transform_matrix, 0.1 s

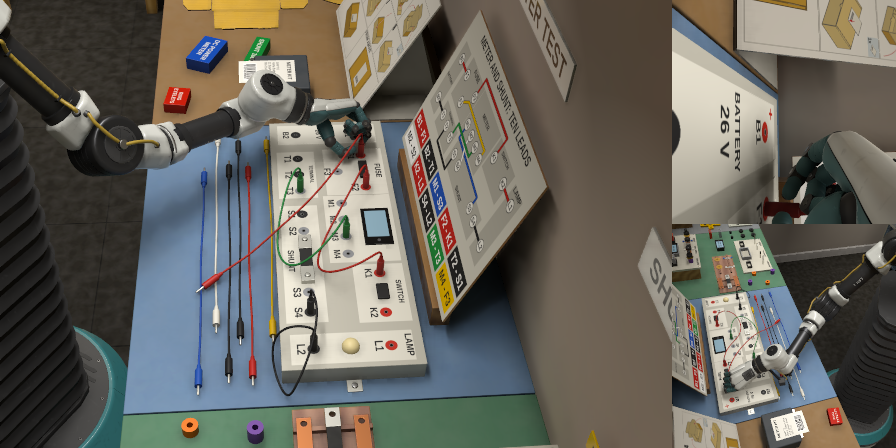R 478 -630 47, -4 -72 -69, 96 -22 17, 4, tips 17 34 106, 18 61 107, 6 44 70, -10 41 61, -21 39 57. Base. Camera -712 -1220 1131, 63 34 -69, 50 -87 3
matrix: 0.280 0.959 -0.043 0.478 0.653 -0.223 -0.724 -0.630 -0.704 0.175 -0.688 0.047; gripper: 0.004; thumb: 0.017 0.034 0.106; index: 0.018 0.061 0.107; middle: 0.006 0.044 0.070; ring: -0.010 0.041 0.061; little: -0.021 0.039 0.057
base: 0.000 0.000 0.000

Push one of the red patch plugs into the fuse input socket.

matrix: 0.281 0.959 -0.041 0.480 0.651 -0.221 -0.726 -0.615 -0.705 0.177 -0.687 0.070; gripper: 0.009; thumb: 0.018 0.030 0.107; index: 0.018 0.064 0.107; middle: 0.006 0.043 0.073; ring: -0.010 0.041 0.065; little: -0.021 0.039 0.059
base: 0.000 0.000 -0.001
